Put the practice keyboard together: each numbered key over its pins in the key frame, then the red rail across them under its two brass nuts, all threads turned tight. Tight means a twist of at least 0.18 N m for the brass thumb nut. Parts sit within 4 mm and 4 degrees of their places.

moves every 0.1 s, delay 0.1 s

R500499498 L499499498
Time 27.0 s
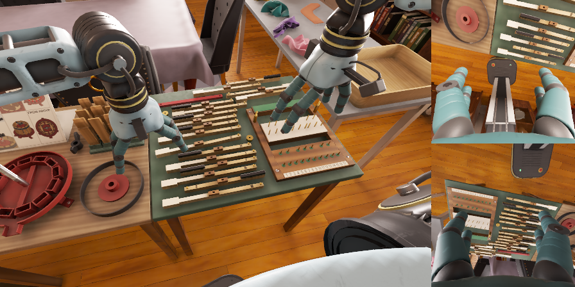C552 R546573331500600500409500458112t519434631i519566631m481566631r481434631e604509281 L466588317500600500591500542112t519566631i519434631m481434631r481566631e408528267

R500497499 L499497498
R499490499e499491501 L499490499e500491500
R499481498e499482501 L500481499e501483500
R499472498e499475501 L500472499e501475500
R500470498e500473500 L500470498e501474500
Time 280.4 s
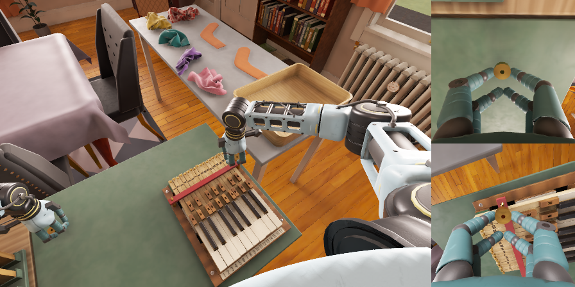C552 R514655357500600500531500405020t519482631i519518631m481508627r481493627e578575320 L377668303500600500443500582021t519517630i519479631m481492628r481509628e385567241

L550458514500484500500t500494498i500510497m500498500r500501500
L566472519500480500500t500493498i500512496m500502499r500498499e506484519
L574485522500477500500i500513495m500504498r500497498
L577494523500475499500t500492498i500513496r500497499
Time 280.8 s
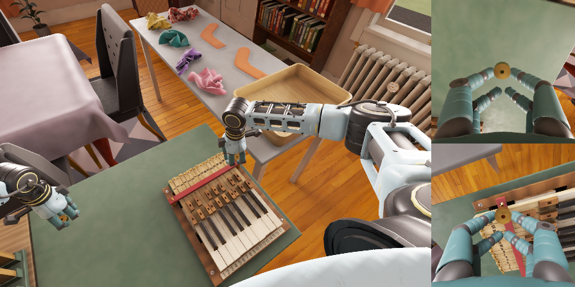C552 R514655357500600500531500405020t519482631i519518631m481508627r481493627e577576321 L399657310499600500424499565021t519517631i519480631m481492627r481509628e385561245

L577497522500474499500t500492497
L577497522500473499500
L576497521500473500500
L576498521500473500500
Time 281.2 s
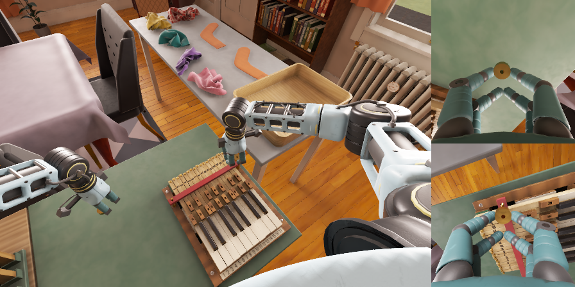C552 R514655357500600500531500405020t519482631i519518631m481508627r481493627e577576320 L422656317500600500409500542021t519516630i519480631m481493627r481508627e394562257

L576498522500475499500
L572498521500478499500e545508534
L567498519501481499500
L558498516501485500500
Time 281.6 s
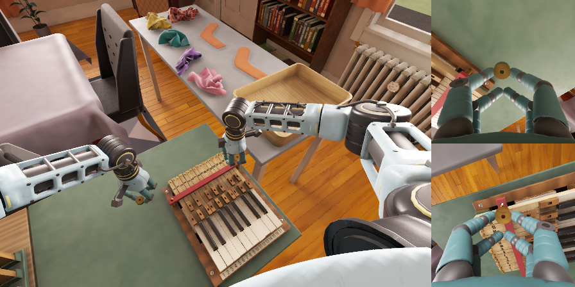C552 R514655357500600500531500405020t519482631i519518631m481508627r481493627e577575320 L450655326500600499401500513021t519516630i519480631m481493627r481508627e409565269

L550498513501489500500
L539498510501493500500
L529498507
L519499505500498499500
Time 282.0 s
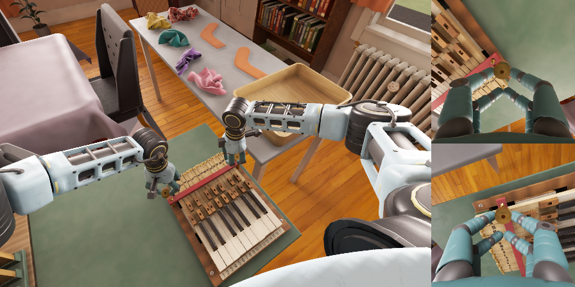C552 R514655357500600500531500405020t519482631i519518631m481508627r481493627e577575320 L463655330499600500400499505021t519516630i519480631m481493627r481508627e420567274

L512499503
hold
L503499499
L500499498501500500500
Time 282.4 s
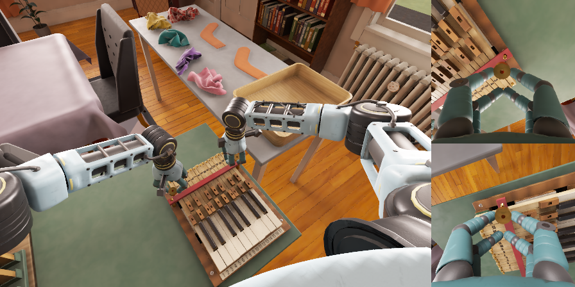C552 R514655357500600500531500405020t519482631i519518631m481508627r481493627e577575320 L466655331500600499400500504021t519516630i519480631m481493627r481508627e423568275

hold
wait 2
L500499499
hold
R501499499 L499500496
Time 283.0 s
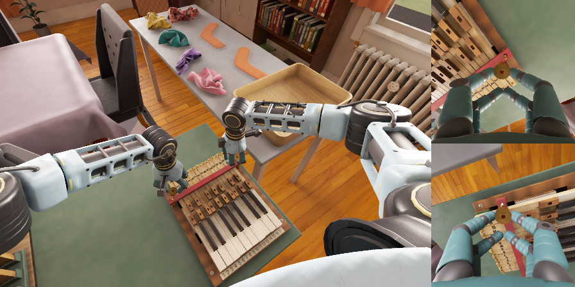C552 R514655357500600500531500405020t519482631i519518631m481508627r481493627e577575320 L466655331500600500400500504021t519516630i519480631m481493627r481508627e423568275

R504501501 L497501492
R506502502 L495502489
R506503502 L494503489
R504503501 L495503491
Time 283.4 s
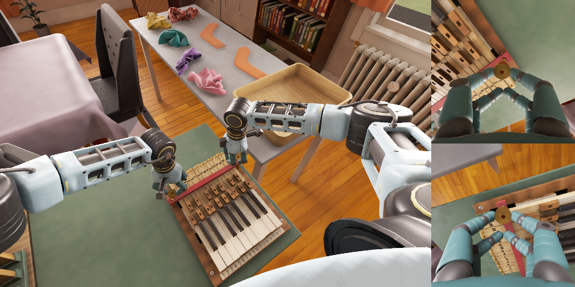C552 R516656358500600500531500405020t519482631i519518631m481508627r481493627e578575320 L464656328500600500400500504021t519516630i519480631m481493627r481508627e420568274

R502503500 L497504494
R501503499 L498503496
R500503498 L499503498
R500502498500498500500 L499502498500499500500
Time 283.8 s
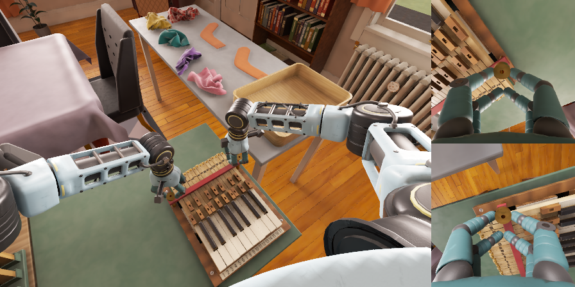C552 R516657358500600500531500405020t519482631i519518631m481508627r481493627e578576320 L464657327500600500400500504021t519516630i519480631m481493627r481508627e420568274

R501501498500496500500 L499501498500497500500
R501500498500494500500 L498500497500495500500
R500500499500494500500 L499500498500493500500
R498500498500493500500 L499500499500493500500
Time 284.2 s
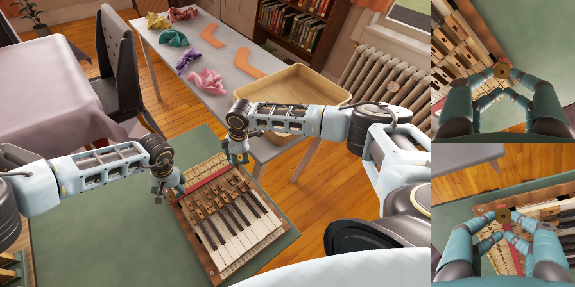C552 R517658358500600500537500407020t519482631i519518631m481508627r481493627e578576320 L463658327500600500400500498021t519516630i519480631m481493627r481508627e419568274

R498500497500493500500 L499500500500493500500
R499500496500493500500 L498499500500493500500
R501500497501494500500 L497499500500492500500
R502499497501493500500 L497499498500492500500
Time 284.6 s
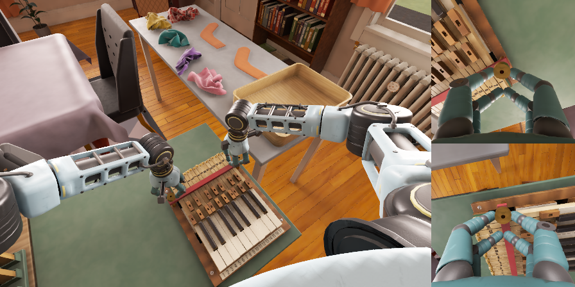C552 R516658357500600500544500410020t519482631i519518631m481508627r481493627e578576320 L463658327500600500400500491021t519516630i519480631m481493627r481508627e420569274

R502499498500492500500 L497500497500492500500
R501500498500491500500 L498501497500491500500t500494498i500514495
R500502498500491500500 L498502498500491500500
R500503498500493500500 L498503498500492500500
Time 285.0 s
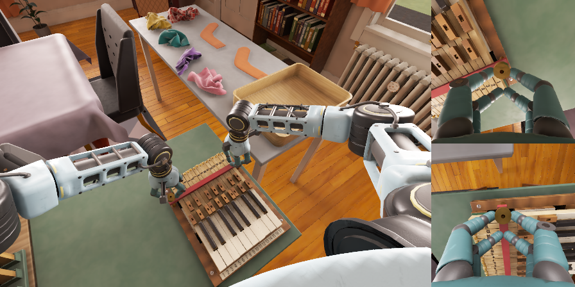C552 R517658357500600500554500416020t519482631i519518631m481508627r481493627e578576320 L462658327500600500402500479020t519516630i519480631m481493627r481508627e419569273

R500504498 L499504499
R500503498
R500502499 L500502499
hold
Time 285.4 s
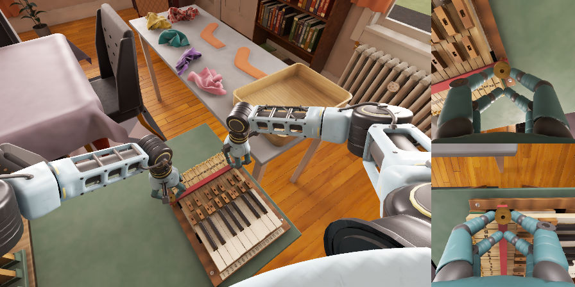C552 R517659357500600500556500417020t519482631i519518631m481508627r481493627e578576320 L462659327500600500403500476020t519516630i519480631m481493627r481508627e420570273

hold
R499500503500523500500e495500502 L503500499500524500500
R498500507500547500500 L508500499500548500500
R498500510500566500500 L511500498500566500500
R500501511500572499500 L512500496501572500500
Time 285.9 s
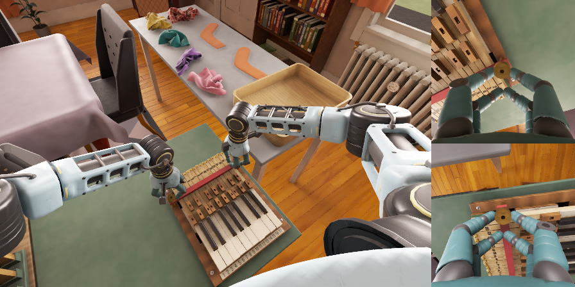C552 R516660358500600500527500404020t518482631i519518631m481508627r481493627e577577320 L464660327500600499400500508020t519516630i519480631m481493627r481508627e422570274

R502501511500574499500 L511500493501573500500
R505500510500574499500 L509500491500574500500
R507500509501573500500e499504499 L507500489500573500500
R509500508501573500500e501503498 L505500488500573500500
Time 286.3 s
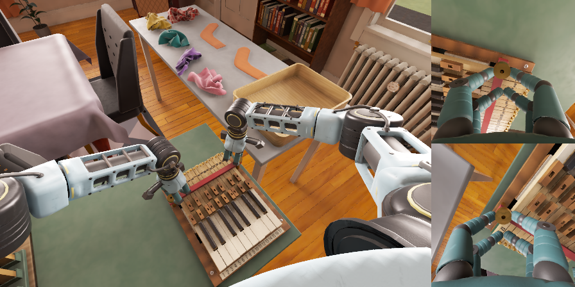C552 R517660363500600500436500423020t518483630i519519631m481508627r481493627e575579320 L469660325500600500450500586020t519516630i519480631m481493627r481508627e422569275

R510500505501573500500e503503497 L502500487500573500500
R511500503500574500500e504504496 L499500487500574500500
R512501501500573500500e506504495 L496500487500574500500
R512501499500573500500e508504495 L493500488500573500500
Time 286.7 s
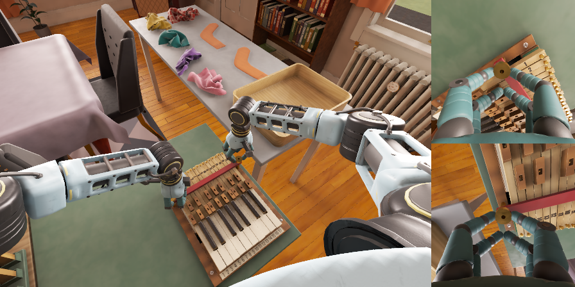C552 R520660365500600500400500499020t519483630i519519631m481508627r481493627e577580318 L469660321500600500533500594020t518516630i519480631m481493627r481508627e420568275

R511500496500572500500e509504494 L491500490500573500500
R510500494500572500500e510504493 L489500491500573500500
R509500492500572500500e509504493 L488500494500574500500
R507501490500573500500 L487500496500574500500
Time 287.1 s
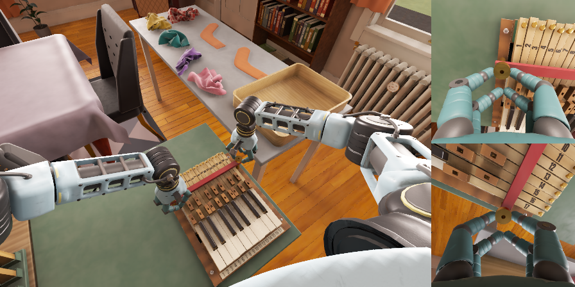C552 R524660363500600500434500575020t519482631i519519631m481508627r481493627e580581316 L467660317500600500593500537020t518516630i519480631m481493627r481508627e417565274

R504500489500573500500 L486500499500573500500
R502501488500572500500 L486500502500573500500
R500501488500572500500 L487500505500573500500
R497501488500572500500 L488500507500573500500
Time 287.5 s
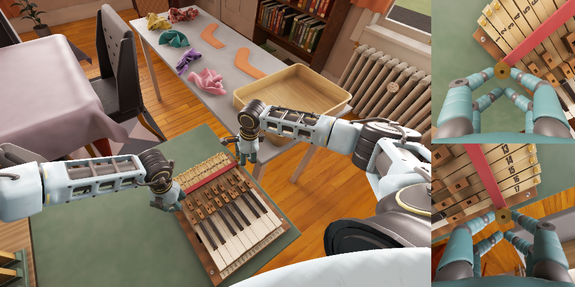C552 R525660359499600500514500599020t519482631i519518630m481508627r481493627e583583313 L462660317500600500589500453020t518517630i519480630m481493627r481508627e415564273

R495500489500573500500e499507496 L491500509500573500500
R493501491500573500500t500506499i500489496 L493500511500573500500t500494499i500509497
R491501493500573500500t500502500i500496499 L496500512500573500500t500498499i500503499
R491500495499565499500t500499500i500501500m500501500r500499500 L498500511500566501500t500501500i500499500m500499500r500501500
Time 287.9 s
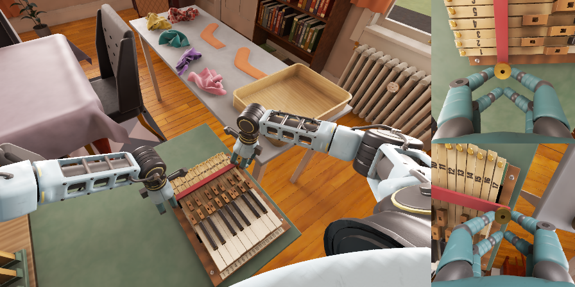C552 R524660356500600500578500563020t519481631i519518630m481508627r481493627e583586311 L459660320500600500533500406020t518517631i519481630m481493627r481508627e415564273

R496497498496525497500t500497499i500504500m500503500r500497500 L502497505499526504500t500503500i500497500m500497500r500503500
R502494502493479496500t500496499i500506500m500506500r500494500 L504494498499479508500t500505500i500495500m500494501r500506501
R506493504494444497500t500495500i500507501m500511503r500488503 L506493493499444507500t500507500i500493500m500488502r500512502e513495507
R508495506496431498500i500504500m500512503r500487503 L506496490499431505500t500507500i500496500m500487503r500512503
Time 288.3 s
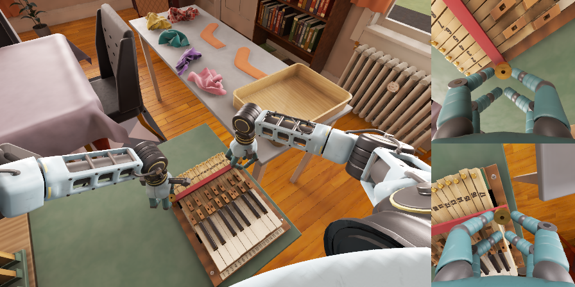C552 R523659356504600495584500554029t518477631i519523631m481513627r481488627e580587312 L460659321494600498522500402031t518523631i519476631m481488628r481513628e418563274

R507497507499428499500t500498500m500511503r500489503 L506498489499428502500i500499500m500488503r500511502
R504499508500427499500i500501500r500492502 L506500490500428500500t500501501r500507502
R501499508500427500500e499490508 L507500492500427500500t500499500
R499499509500427500500m500503501r500497501 L508500494500427500500t500498500m500497501
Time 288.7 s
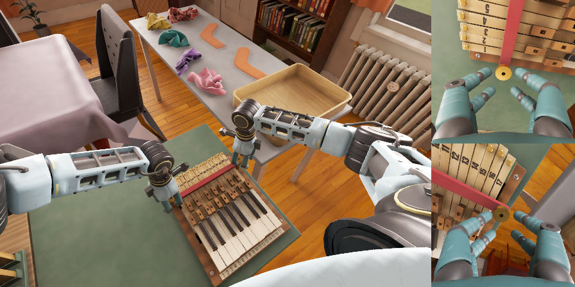C552 R525659359508600499514500599033t518475631i519525631m481523630r481477630e580584314 L462659318496600493588500453036t518526631i519475631m481477630r481523631e418564275

R498499509500428500500 L510499497500427500500
R497499509500428500500 L510499499500428500500r500501500e500501500
R494499507500428500500 L510499501500428500500
R492499506500428500500 L509499503500428500500
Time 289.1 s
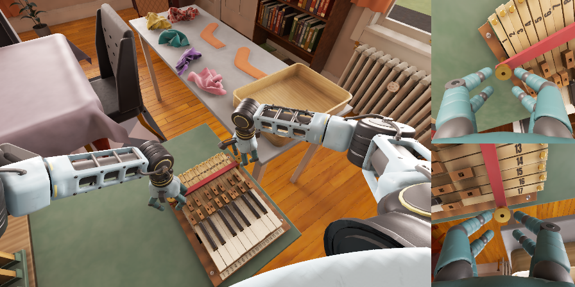C552 R525658362506600504443500582034t518475631i519525631m481525631r481475631e580581316 L465658318502600492597500526034t518525631i519475631m481475631r481524631e418564274

R490499503500427500500 L508499505500428500500
R489499502501427500500e498492505 L506500507500428500500
R489499500501427500500 L504500508500428500500
R490499498500428500500 L502499509500427500500
